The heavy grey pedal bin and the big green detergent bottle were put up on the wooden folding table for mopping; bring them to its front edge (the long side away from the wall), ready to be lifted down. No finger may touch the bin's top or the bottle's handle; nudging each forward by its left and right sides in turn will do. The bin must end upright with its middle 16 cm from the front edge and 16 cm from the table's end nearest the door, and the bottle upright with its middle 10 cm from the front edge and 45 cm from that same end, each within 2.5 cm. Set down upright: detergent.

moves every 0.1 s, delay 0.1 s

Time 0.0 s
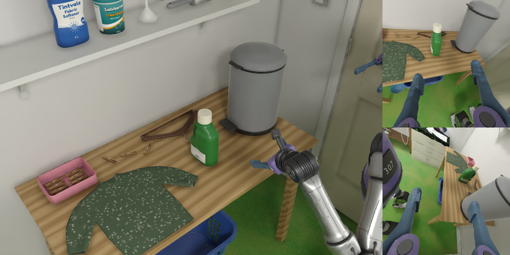C538 R668700577422551462447479582100e746744595 L559709485476551583578459547100e613739402

hold
R498502504500501500500 L497496506499502500500
R494506509499503500500 L494491515498505501500
R488510516499506501500 L489485525496508502500
R484513522498508502500 L486480533493511502500
R483515526498509502500 L484476538492513503500
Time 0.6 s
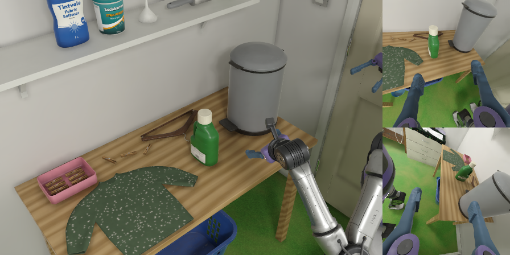C538 R664704582420549467452480585100e747745593 L555704493483554582583462542100e603732402

R481517528498510501500 L483475540492513505500
R480517529498511501500e496509489 L483476541496514506500
R480517529498511502500e494509488 L482478542502515506500
R481517529498511502500e495508490 L480481541511514507500
R481517529498511502500e495506491 L480486539521512507500
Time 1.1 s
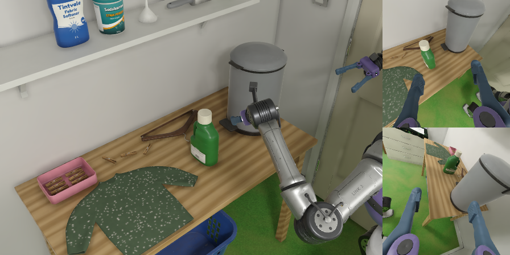C538 R653713598413546481470483594100e746750587 L546691515500559581594473520100e577698406

R480517529498511502500e493506492 L481495535527506506500e497491502
R480517528499510502500e491505493 L482505530530499504500
R481517528499510501500e490505493 L490515530528492501500
R481517528498511501500 L499523533524487499500
R482516528498511502500 L501525536521485499500
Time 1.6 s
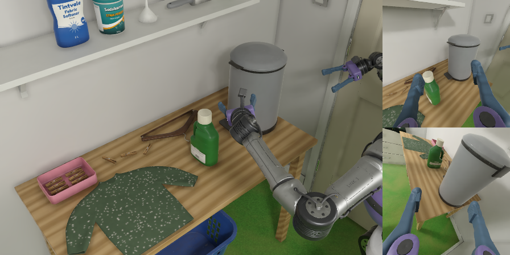C538 R642723614410543496489486598100e742753583 L538693534497516599597475507100e575693408

R482516527498510502500 L497520540519485501500
R482516527498510502500 L493516544516486503500
R481516529498510502500 L489514546513486505500
R481517529498511502500e482502495 L487515547509486507500
R481517529498511502500e480501494 L488518548504488506500
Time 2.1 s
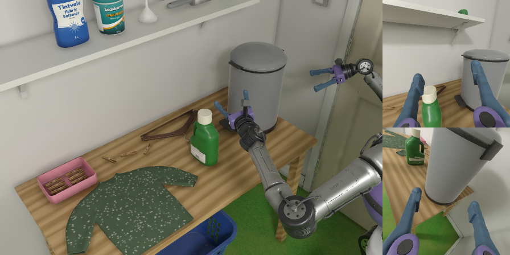C538 R632732630409540512508490599100e735754581 L534703556471485594594475525100e571715424

R481517529498511502500e480499496 L492521547500489506500
R481517529498511501500e480498498 L496523547496490505500
R481517529498511501500e479497498 L500526546493492503500
R481516530498511502500e479496498 L503528545490493502500
R482516529498511502500e478494499 L507532543487495501500
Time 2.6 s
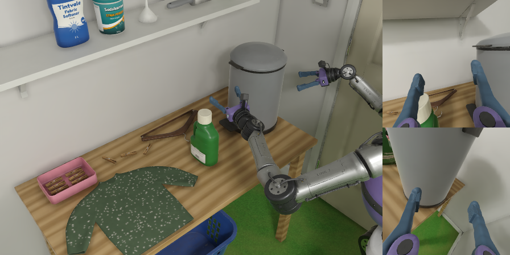C538 R621742646412538528528494596100e724753579 L530716581455487588589486543100e567722451

R482517529498511502500e478493500 L510536540484497499500
R482516528498510502500e477491501 L511539535481499497500
R484514526498509502500 L511542527478501494500
R487511521499508501500 L509540517479501493500
R491508515499506501500 L505532508483501494500
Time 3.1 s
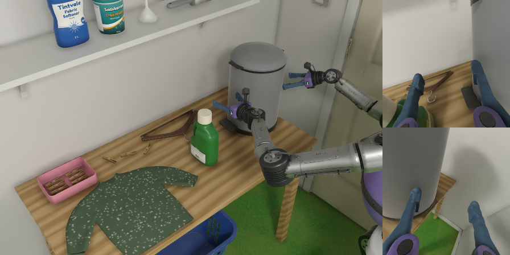C538 R612751661417537542545499589100e712749580 L535737600453519586587498549100e565714472

R494505510499504501500 L502521503489501495500
L501509501495501497500
R499500501500501500500 L501502500
hold
hold
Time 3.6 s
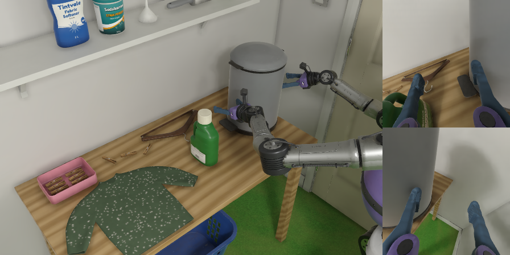C538 R609752664419536546550500587100e708746581 L536744601455533583588500548100e564707478

R496500508501501500500 L496503509
R491500517501503501500 L492507520
R485500524501505501500 L488511528
R481500527501506501500 L486512532
R478499524501505502500 L486511531
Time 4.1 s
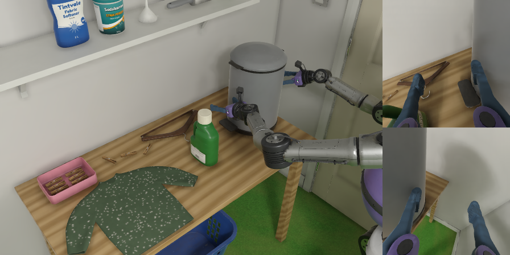C538 R605753672421535551554500584100e703741585 L531748611455533583588500548100e567708486

R477499519500505502500 L488510529
R480499513500504501500 L491508524
R484499507501503500500 L496506518
R489500499501501500500 L503503511
R493500493500499500500 L509500504
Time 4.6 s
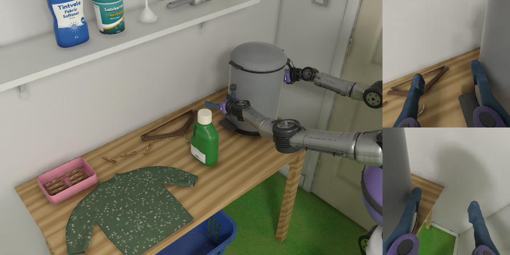C538 R594752680424532557560500580100e692725592 L527752624455533583588500547100e579710506

R498501488499497500500 L512500497499500500500
R501500483499495499500 L516501491
R504500477499494499500 L519500486
R505500472499494499500 L520500482500502498500
R504499471499494500500 L520498481499502498500
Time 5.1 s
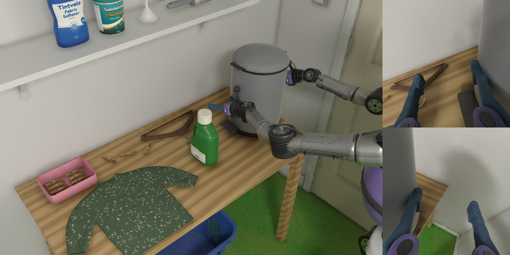C538 R596753674422534552555499583097e695731589 L531753618453534582587501550098e575711500

R504499471499494500500 L520497482
R504498471498494500500e509519485 L521497483
R504498471498494500500e508517485 L521498482500503498500
R503498472498495500500 L521497482
R504498472498495500500 L522497483500502497500
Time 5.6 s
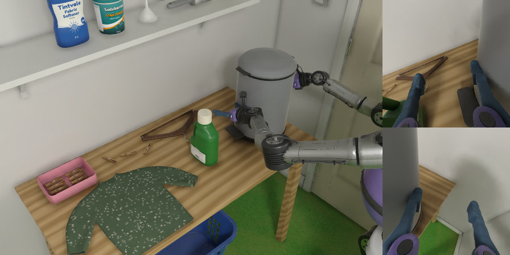C538 R601753663418536545548498588097e702742582 L536753606453536581587502549098e568710486

R504498471498495501500 L522497483
R504497471498495501500 L522496483
R503497472498496500500 L521496484501502497500
R502497474499496500500 L521496485500502497500
R501497477499496500500 L520496489
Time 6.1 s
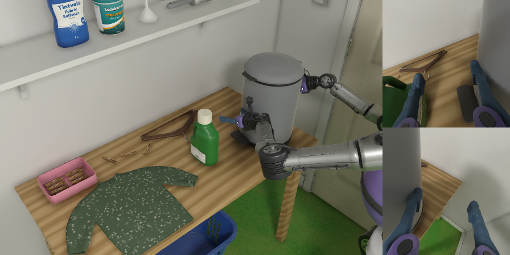C538 R606753652416538539542499591097e708749577 L542754595453539579587502550097e564710475

R500497480 L518496493501503498500
R497497485 L515496498
hold
hold
hold
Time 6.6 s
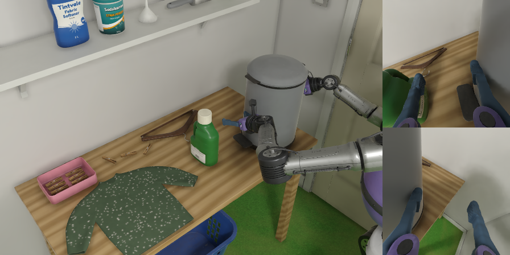C538 R608753648416539537540499592097e711752574 L544754591454540579587502550097e563709470

R497497498 L504496501
R501497503 L499497494502501498500
R510496505 L501500479503499499500
R521497505499501499500 L505505464503497501500
R531496498499501498500e518510493 L510507457503495502500
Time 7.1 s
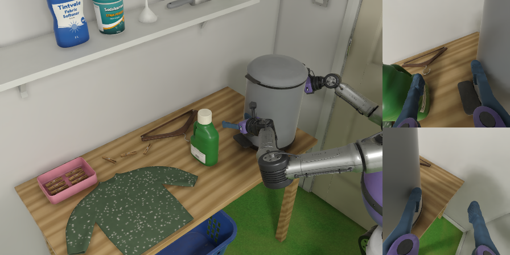C538 R611752650415539536539500592100e712752576 L544754585454538580587500550100e562710466

R537495491499502498500 L511508455503495502500
R541494487499502497500 L504510456504495502500
R541494486499502497500 L494514459504495502500
R538495487499502498500 L483516466503495502500
R534495489499502498500 L475517473502495502500
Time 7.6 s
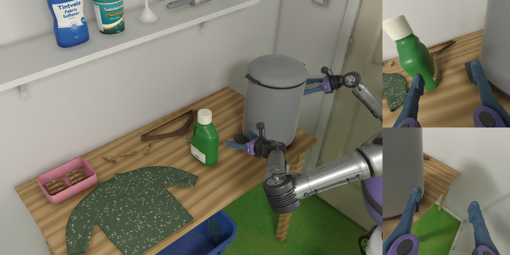C538 R632749644418543539542500591100e725758570 L545760561445531578582500558100e564714446

R526496492499501498500 L471517476502495502500
R517498494 L472517477502496502500
R509499497499500499500 L478514481502497501500
L485509487502498501500
L492505494
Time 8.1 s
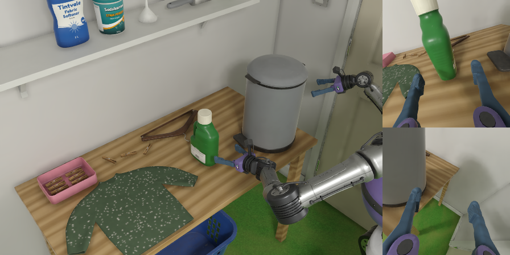C538 R642748640420546539544500590100e734761567 L532768549439526575577500563100e567716438

L497501498
R500500500
hold
L499501502
L494502508
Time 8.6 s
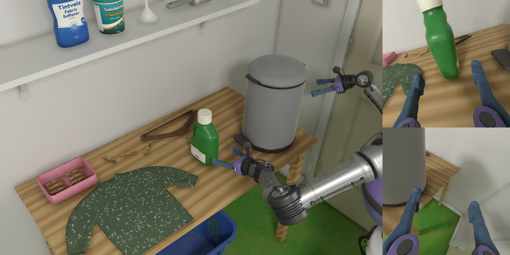C538 R642748640420546539544500590100e734760567 L530769548438526574577500564100e567716437

L488503514
L485505518
L483505520500499500500
L483505520e498504523
L484505519
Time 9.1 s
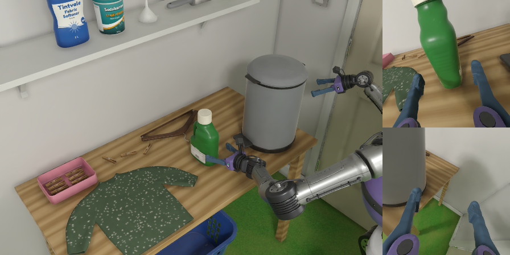C538 R642748640420546539544500590100e734760567 L523771557438526574576500564100e567719445

L483504519
L484505519
L486505517
L489503513500499500460
L494501507500499500460
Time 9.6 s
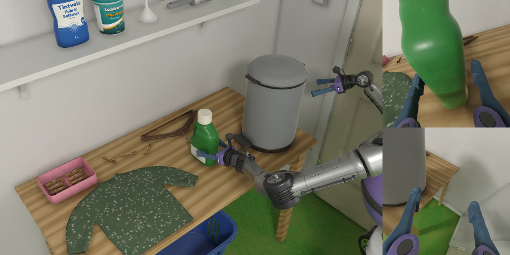C538 R642748640420546539544500590100e734761567 L514774567438526574576500565100e567722457

L498501503500500500460
L499501501500500500460
L499501500500500500490
L499501500499500500490
L499501500499500499490
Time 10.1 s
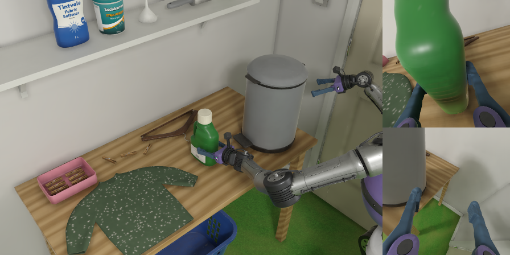C538 R642747640420546539544500590100e734761567 L514774568437525574576500565075e568723459

hold
hold
hold
L506501495
L513501490
L520500485500500500500
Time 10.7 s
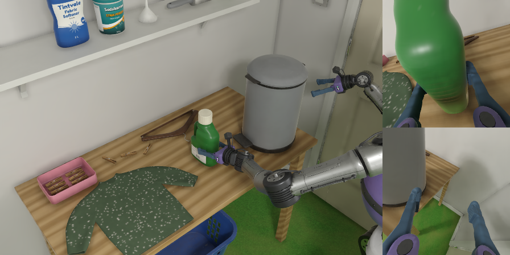C538 R642748641420546539544500590100e734761567 L515774567437526573576500565075e568723458

L525500483
L526500482
L525500482
L525500482
L525500482
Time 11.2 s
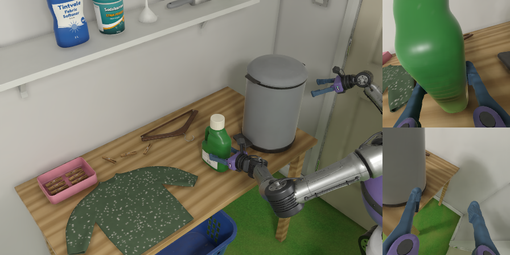C538 R642748640420546539544500590100e734761567 L527774558437526573576500565075e568722448

L525499483
L525499483
L524499483
L522499484
L517499488
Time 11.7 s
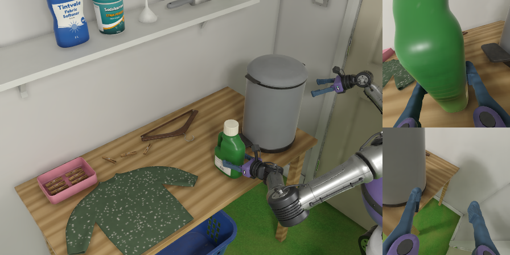C538 R642748640420546539544500590100e734761567 L540774548437527573576500565075e569720439

L513498491501500501526
L507498495
hold
L500500500500500500500
hold
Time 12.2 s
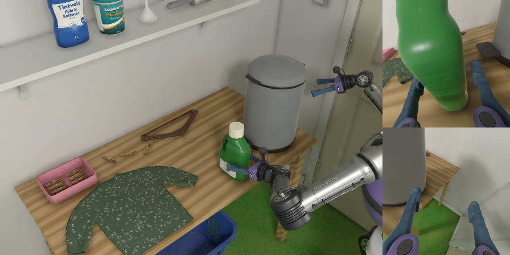C538 R642747640420546539544500590100e734761567 L545774545437526573576500565100e569720436

hold
hold
L507496491e498493494
L515492481
L522486474
L526482470
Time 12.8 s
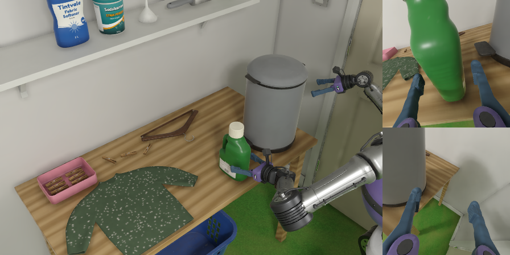C538 R642748640420546539544500590100e734761567 L549771540437526573576500565100e569717433

L527478469
L526476471
L521480477
L514486484
L506493492
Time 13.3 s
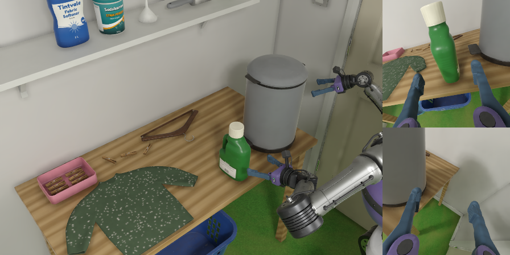C538 R642747640420546539544500590100e734761567 L563760525437526573576500565100e570708420

hold
hold
hold
hold
hold
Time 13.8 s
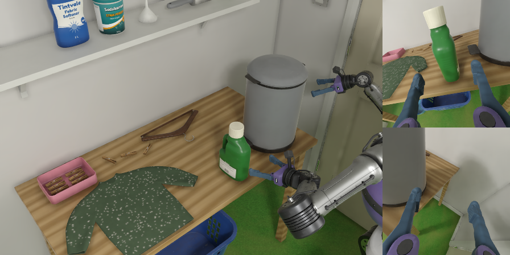C538 R642748640420546539544500590100e734761567 L563759523437526573576500565100e571706418

hold
hold
hold
hold
hold
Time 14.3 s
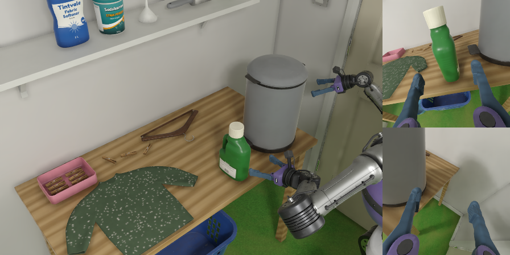C538 R642748640420546539544500590100e734761567 L563759523437526573576500565100e571706418

done
